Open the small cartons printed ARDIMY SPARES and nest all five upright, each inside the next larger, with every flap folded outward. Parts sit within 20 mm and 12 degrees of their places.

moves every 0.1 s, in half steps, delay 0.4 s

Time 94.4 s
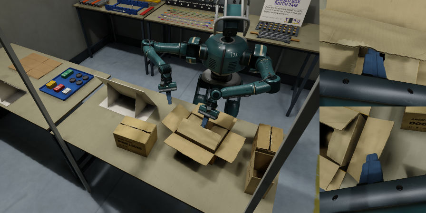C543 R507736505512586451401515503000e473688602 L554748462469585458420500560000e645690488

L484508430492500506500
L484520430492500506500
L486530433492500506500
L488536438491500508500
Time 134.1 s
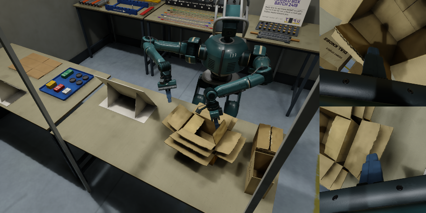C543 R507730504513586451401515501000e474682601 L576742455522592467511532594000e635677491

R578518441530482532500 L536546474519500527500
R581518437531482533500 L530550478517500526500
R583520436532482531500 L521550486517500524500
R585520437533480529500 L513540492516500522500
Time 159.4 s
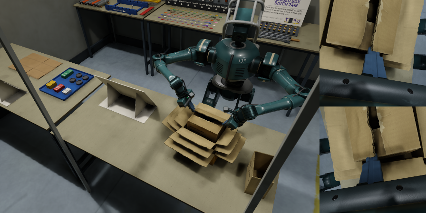C543 R544737489551584481442517420000e492698570 L583739461466584542558483580000e673690461

R525498512511500491500 L504498528513500493500
R522502511509500492500 L503502524511500493500
R524504510508500494500 L503506524508500494500
R526510510506500495500 L504510527
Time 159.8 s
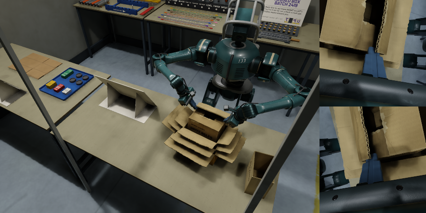C543 R547735493555582487443525421000e492698570 L585736466470582548557474578000e674690461

R525518512 L506516527503500499500
R521526519 L511526526
R518532523 L515534526e518506502
R516536524 L517536524
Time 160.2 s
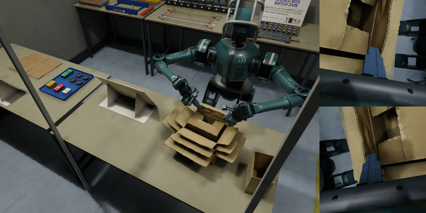C543 R553736495559580493445534424000e493699568 L586737472474580554555467576000e673691461

R514530521 L515528519
R508492513 L509494511
R497452503499502502500e496470505 L501456504499496497500
R466440500501516509500 L485446500489476488500
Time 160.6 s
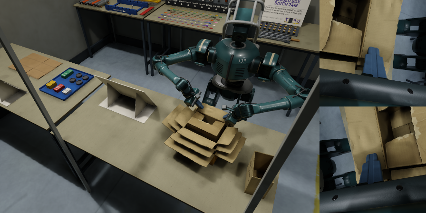C543 R558742499560580493445534424000e492701570 L588743478474580555555466576000e676692461

R433448500503534516500 L473460500479456479500
R408462500503548518500 L464480501474442475500
R395472500500556519500 L463492499473436479500e469430513
R391476501496558518500 L463498499473432485500e463428518
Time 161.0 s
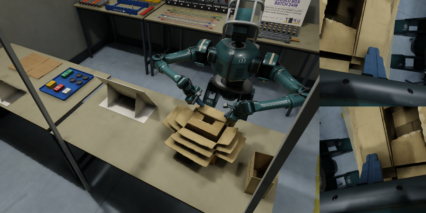C543 R558738501558581491443533425000e492700572 L589740479474581552551466579000e678691461

R391476501493560515500 L463500499474430490500e455430522
R397478501491556510500 L463500499474428496500e450432526
R408482500489550507500 L463500499474428502500e444432532
R427484500490540505500 L463500499476430509500e435434540
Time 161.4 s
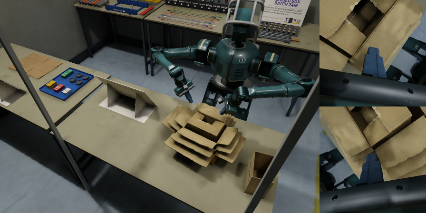C543 R537730502540588473415524453000e489693584 L582735479471593523506478597000e673678463

R449488501492528504500 L463500497476430516500e429442545
R475494500495514503500 L465498497477434520500
L469498499479444521500
L482500498487466515500
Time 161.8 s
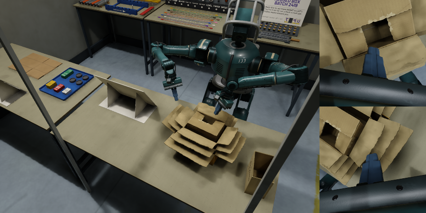C543 R515725502520587455402517489000e489691597 L573735479470594488454497589000e662662469

hold
R501500498
hold
L499502502
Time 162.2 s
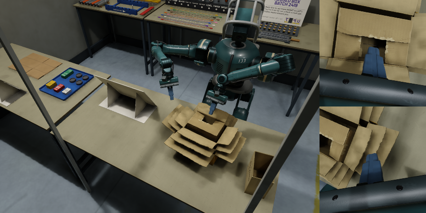C543 R510724502514586451401515498000e489692601 L566735479469586459421501561000e646652479

L503518509500498500500
L507538517501496498500
L500552506
L490558491
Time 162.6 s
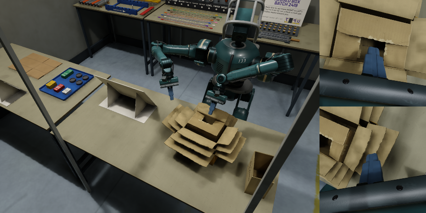C543 R510724502514586451401515498000e489692601 L566735478469585458419500559000e645652479

L485556481e474532490
L484548478e477528493
L483530476e485522493
L481512475e494514494
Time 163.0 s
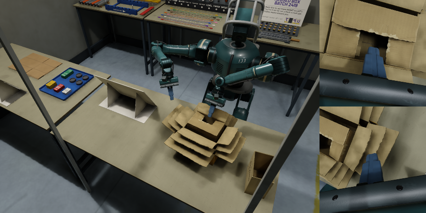C543 R510724502514586451401515498000e489692601 L566744480470585457418501558000e640655479

L487490481e501500498
L491474489e510488501
L491462489e514484502
L490458486e516484503
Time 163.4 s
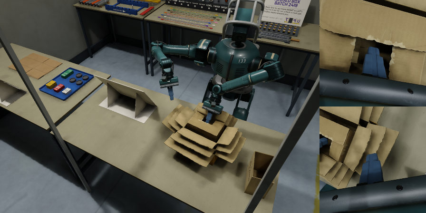C543 R510724502514586451401515498000e489692601 L562753475470585457418501558000e635661477

L486456479e513486504
L481462473e508492501
L475468467e503500499
L472476464e497506497
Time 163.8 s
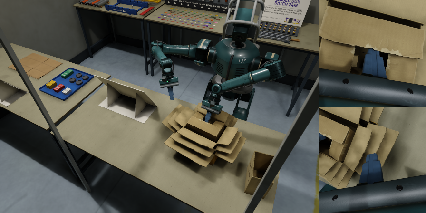C543 R510724502514586451401515498000e489691601 L560747472470585457418501558000e636660477

L470490461e491514495
L469500459e485520495
L470508457e483524495
L471512459e481526494
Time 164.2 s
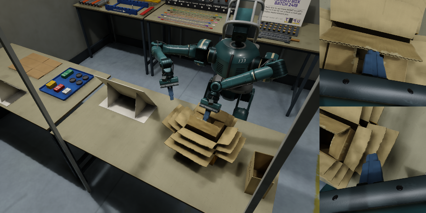C543 R510724502514586451401515498000e489692601 L555739465470585457418500558000e638658477

L472518462e481528494
L477528467e480530496
L486540479e482528496
L492542491
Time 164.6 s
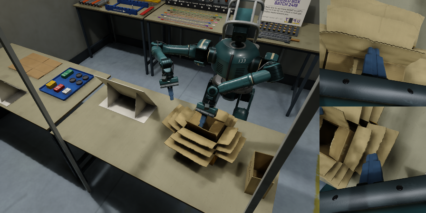C543 R510724502514586451401515498000e489692601 L549739456471586457418501558000e635663476

L496516499
L502482501500502500500
L506454506499510489500
L512446514499520477500
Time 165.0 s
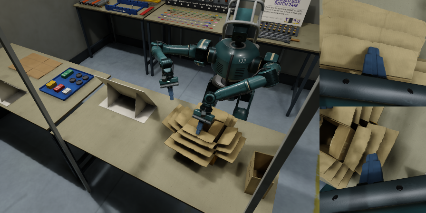C543 R510724502514586451401515498000e489692601 L545746450471585457418501558000e630669475

L518458523499536462500
L525476527499548449500
L527484527502552446500
L526484529506554447500
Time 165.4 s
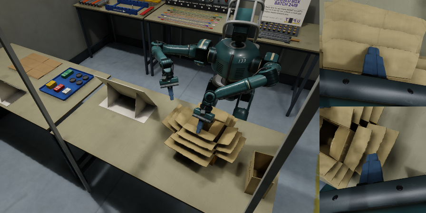C543 R510724502514586451401515498000e489692601 L545741451473587458422506562000e631668475

L526484531510556449500
L528486532511554451500
L533492540513548458500
L539498548513540464500
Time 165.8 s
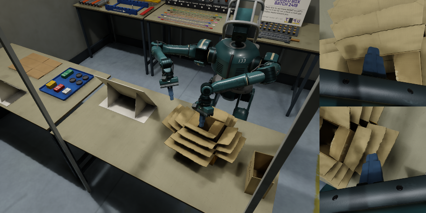C543 R510724502514586451401515498000e489692601 L551735457493594466455528585000e628666478

L538504546509522480500
L528508538
L516506522
L506502506500500500500
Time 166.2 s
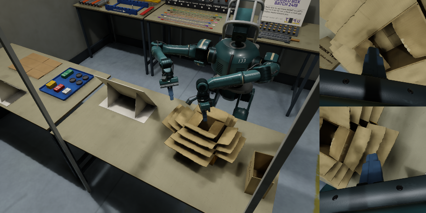C543 R510724502514586451401515498000e489692601 L558733465514595473501527596000e624667481

hold
hold
L500524500
L500548500501500498500
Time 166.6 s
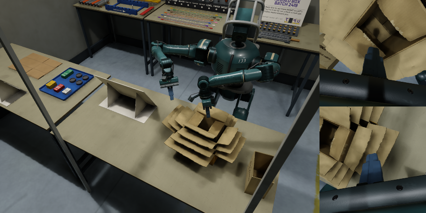C543 R510724502514586451401515498000e489692601 L563734472518595474508525597000e626665480

L501564498499502496500e481526500
L501572498495502494500
L500570500494500492500
L503564499493500489500
L512546489488500486500
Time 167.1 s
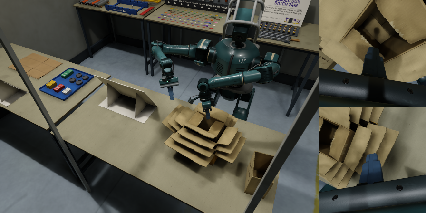C543 R510724502514586451401515498000e489692601 L563739472519595475509524597000e625668479

L522528484485500481500
L522510484486500483500
L517494486491500489500e498506499
L511482493497500495500e509502490
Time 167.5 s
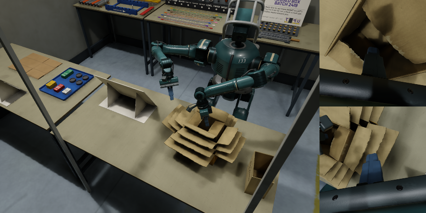C543 R510724502514586451401515498000e489692601 L563755471525592471511527596000e619675481

L505476497502500501500e516494488
L503468499503500505500
L506462495503500505500
L511456491
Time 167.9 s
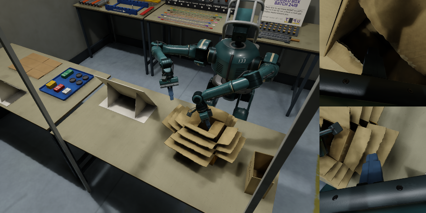C543 R510724502514586451401515498000e489692601 L567757468536585462515535593000e615678482

L519454485501500503500
L524456483505500506500
L530464478509500511500
L533474475515500519500
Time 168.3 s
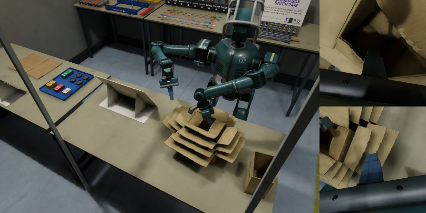C543 R510724502514586451401515498000e489692601 L569751468534587464514534593000e619675480

L536482474519500525500
L536494474521500528500
R503502499502500501500 L536508474521500528500
R518504489506498506500 L536520474521500528500
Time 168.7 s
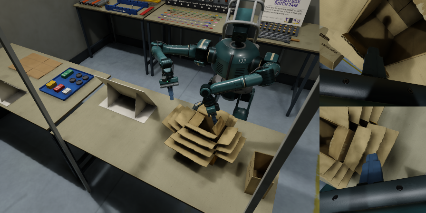C543 R510724502514586451401515498000e489692601 L574741464529590467512531594000e629668476

R536508478514494515500 L533528475521500528500
R559514466522488524500 L530534478519498525500
R575520457526486529500 L524540483519498525500
R585522451532484531500 L516544488519500525500
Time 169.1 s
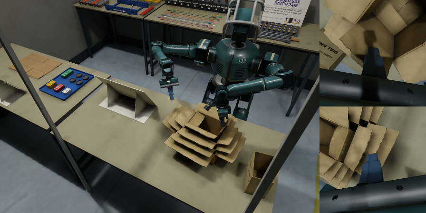C543 R510724502514586451401515498000e489692601 L582740458510598481508518598000e650669468

R588520448534482532500e557454348 L511536493518500523500
R590520449537482530500 L506494495510500514500
R590522449537482529500 L506450495502496507500e521482507
R590524449536480526500 L514432483502474507500e532470512
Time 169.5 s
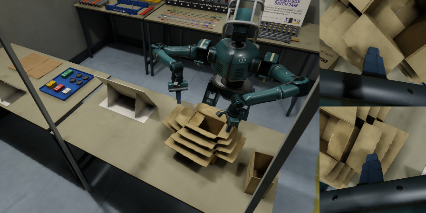C543 R522727495503594465400500491000e490686581 L588747453490599496505505600000e667677463

R587528450535482524500 L524438470505450512500e548474515
R577546457526488517500 L532448460505436518500
R557564466515492511500 L535456456508430521500
R531572481508496509500 L535458456512428523500
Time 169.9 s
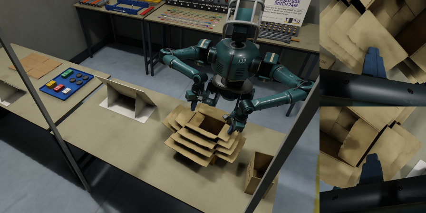C543 R542732483483598492405482475000e507678548 L590746452478597503504497600000e676680463

R513572492506498508500 L535460456513432525500
R497564501507500511500 L530466463514442523500
R491556508508500513500 L524472470513454519500
R481536515510500516500 L512484483507476511500
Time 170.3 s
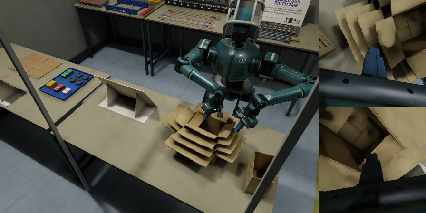C543 R558742474470595510411475462000e530682527 L597734444466594495460490591000e688677467

R471514520510500516500
R473500519508500513500 L500500500500498500500
R478492516508500509500
R489484509503500503500
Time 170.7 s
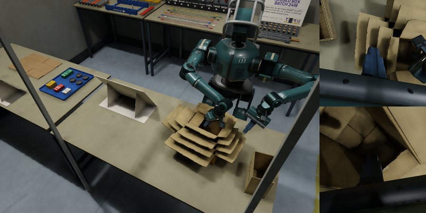C543 R559756474462591516414470459000e536690523 L604726436454588486428472564000e699679471

R495478503498500499500e496474505
R497470501497500497500e495462509
R495462503497500495500e488464513
R489456507e483468515
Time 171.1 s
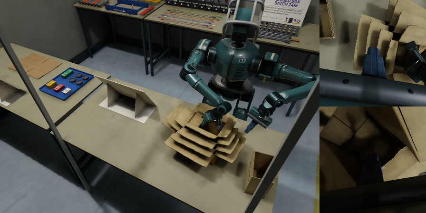C543 R553757477453586522417465457000e536690523 L604726435453587485426471560000e700679471

R481454513499500497500
R474456517497500495500
R470462522493500489500
R467470525487500481500
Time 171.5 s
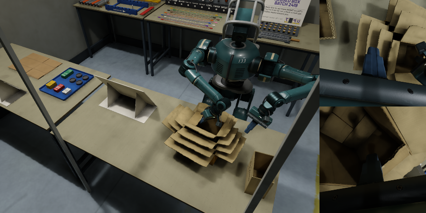C543 R552751478455587520416466458000e534684525 L604726435453587485426471561000e700679471

R464480526483500476500
R462492526479500472500
R462506526480502471500
R464518526482502471500
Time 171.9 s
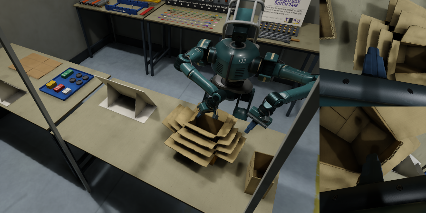C543 R547741482459589517415469459000e526677531 L604726435453587485426471561000e700679471

R467528525481500473500
R470534522481500473500
R474540517481500473500
R482544511481500473500
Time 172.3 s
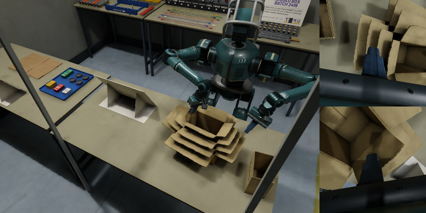C543 R539739488478597503409481463000e508677547 L604726435453587485426471561000e700679471

R489538507483500476500
R494496505490500486500
R494452505497504495500
R481434507495526496500 L500500500
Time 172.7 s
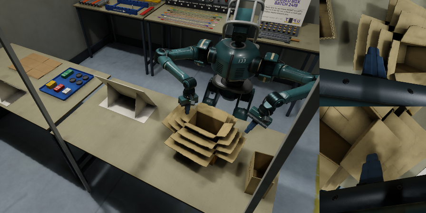C543 R532747493499599488407495465000e496685563 L604726435453587485426471561000e700679471

R464438514489548494500
R454448519484562491500
R450454520481570486500
R448458517481572481500
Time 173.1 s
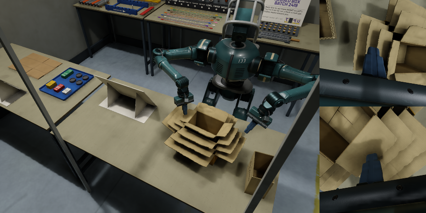C543 R530746494510597480406503466000e492689572 L604726435453587485426471561000e700679471

R448460517481568479500
R455466517483558480500
R467472513485546483500
R481484507490526491500
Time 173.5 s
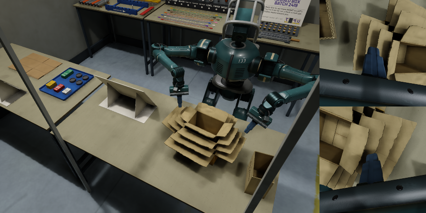C543 R521734498505594465401509509000e490687586 L604726435453587485426471561000e700679471

hold
hold
hold
R499496502501500498510 L511506491511476493510
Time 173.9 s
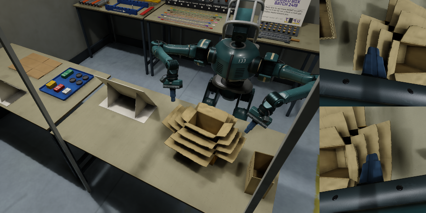C543 R511726501500588452417527549000e489689598 L604726435453587485426471561000e700679471

R496490505501500496525 L523512480523452486500e480476498
R494486506501500496500 L527514475527440481500e470474495
R496484507501500496537 L529514474525436481505e466478494
R494480506502500494500 L531516474521432479500
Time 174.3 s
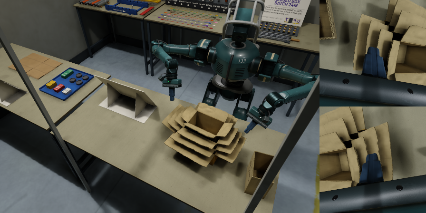C543 R510725502500587451419529551000e489689599 L604726435454588485424471559000e700679471

R493478508502500492540 L529514474517432480506
R493476510502500492533 L529514474513430479500
R493476510502500492540 L529516474509430480505
R493476508502500492534 L529516474505428478500
